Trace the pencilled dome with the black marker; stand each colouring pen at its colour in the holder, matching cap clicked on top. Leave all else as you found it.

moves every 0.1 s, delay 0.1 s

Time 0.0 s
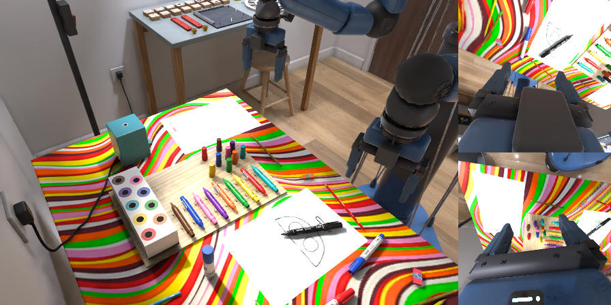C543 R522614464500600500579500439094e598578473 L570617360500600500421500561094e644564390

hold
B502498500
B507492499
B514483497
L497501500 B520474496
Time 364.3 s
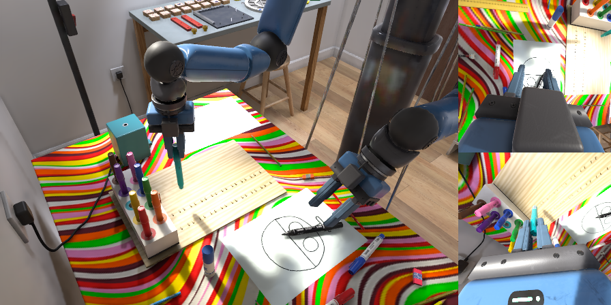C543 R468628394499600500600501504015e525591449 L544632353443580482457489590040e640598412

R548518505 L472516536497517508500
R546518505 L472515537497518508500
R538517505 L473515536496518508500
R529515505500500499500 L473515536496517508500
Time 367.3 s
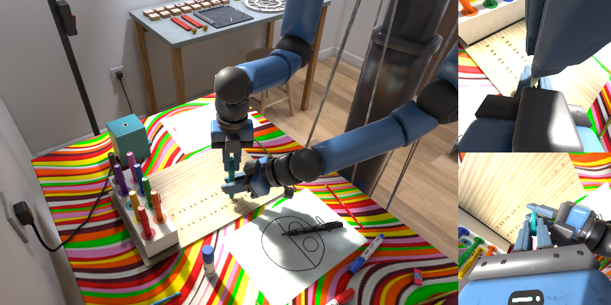C543 R500642398500600500600500505015e543597464 L496661400421557524530501595019e614596402

R501493500
hold
hold
R500493500
R500491500
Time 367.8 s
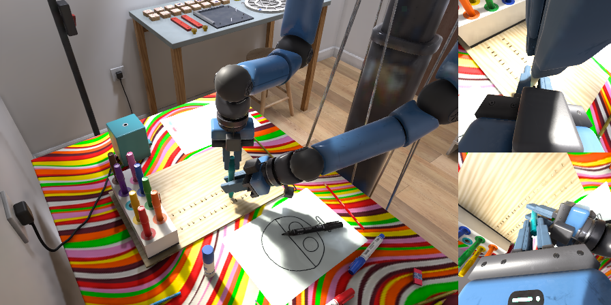C543 R500642398499600500600501505015e543597464 L496660400421556524530501595019e614597402

R501490500
R501489500
hold
hold
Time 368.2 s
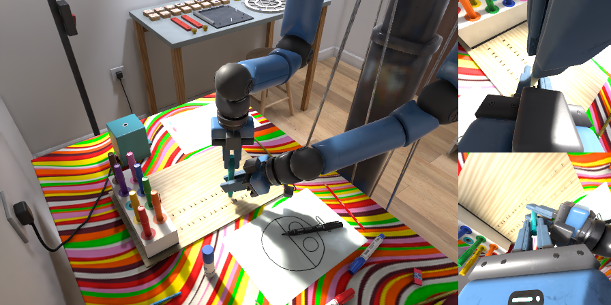C543 R500641398499600500600501505015e543597464 L496660399421556524530501595019e615597402

hold
R500489499
R501486499 L502509501
R501485499
R501484499
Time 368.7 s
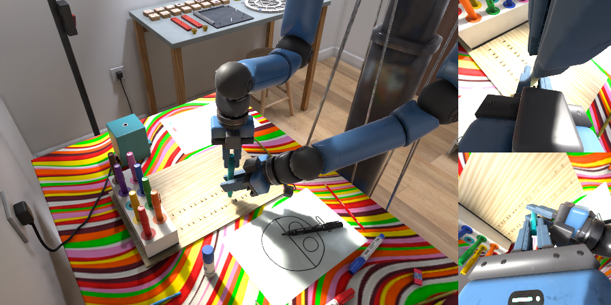C543 R500640398499600500600501505015e543597464 L496659399421556524530501595019e615597402

R501484498
R500486499
hold
hold
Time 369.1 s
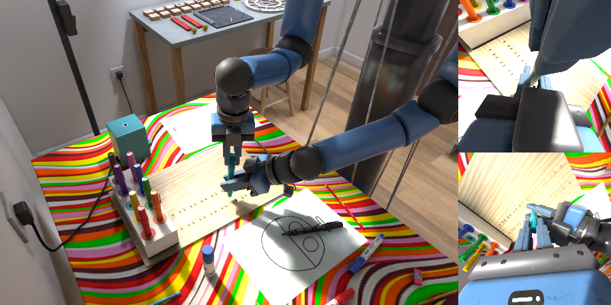C543 R500638398499600500600501505014e542597464 L496659399420556524530501595019e615597402

hold
R500499498
R500507498500500499510
R500506499499500500505
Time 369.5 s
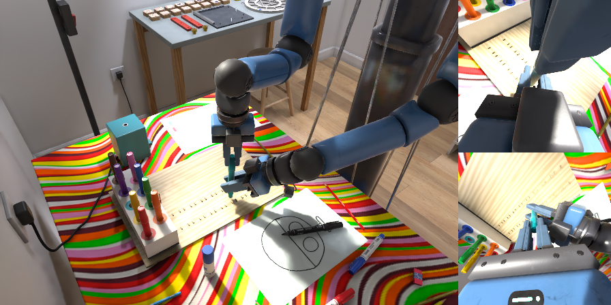C543 R500639398500600501600500504014e542597464 L496660399421557524530501595019e615597402

R500503499
hold
R500502500
R500504501
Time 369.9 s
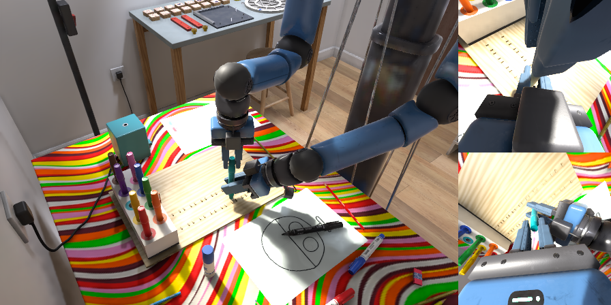C543 R500640398500600500600500505019e543597464 L496662400422557524530501595019e614596402

R500506501
R500505500
R500503500
R501502500
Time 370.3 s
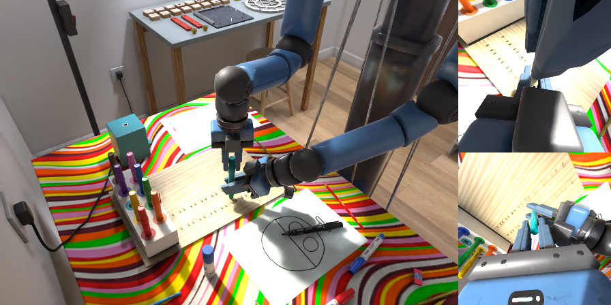C543 R500643398500600500600500504019e543597464 L496662400422557524530501595019e614596402

hold
hold
R500500500500500500481
hold
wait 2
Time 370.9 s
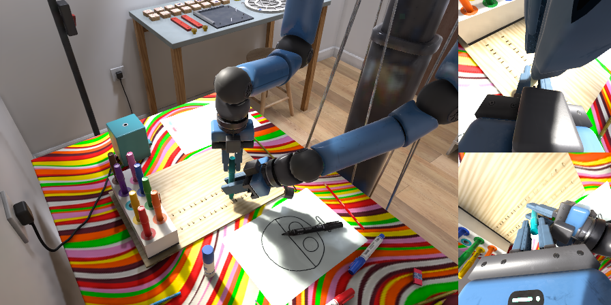C543 R500643398500600500600500505017e543597464 L496662400422557524530501595019e614596402

hold
hold
R500497500
R500493500501500499500
R500492500504500498500
